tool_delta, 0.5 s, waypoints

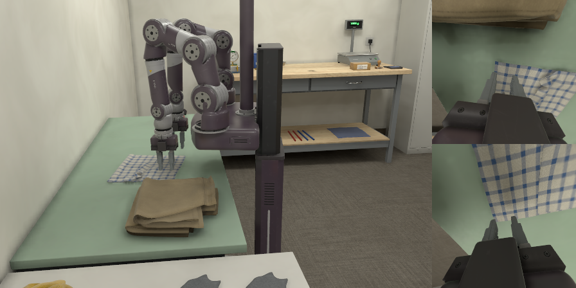R -184 551 1610, 0 100 0, -99 0 10, 32. L -204 552 1364, 1 100 0, -99 1 10, 32. Base. Camera 759, -1 32 95, 100 2 0

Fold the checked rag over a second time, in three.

R501493534501501500500 L500495530500500500500 B500500500
